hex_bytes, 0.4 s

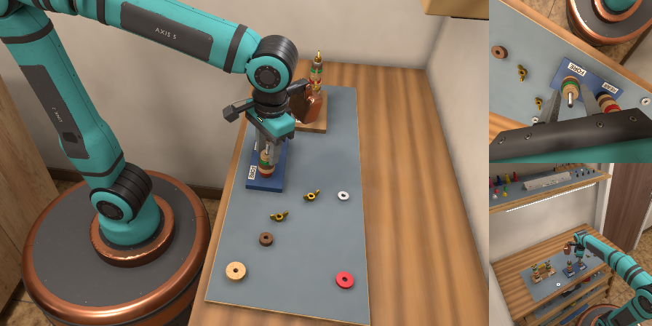R 52 616 650, 0 100 0, -55 0 84, 38. Camera 712, 0 71 71, 100 0 0

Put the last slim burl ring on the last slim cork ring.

8057F973B800800800A6B
